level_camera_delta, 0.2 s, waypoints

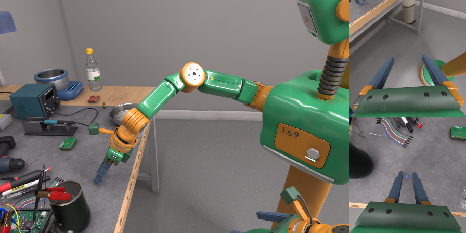R -231 523 538, -56 83 2, 3 0 100, 26. L 174 528 370, -43 65 63, 82 -1 57, 80. Camera 545, -1 51 86, 100 1 0

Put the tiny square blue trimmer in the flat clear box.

R499508500500501501500 L500500500
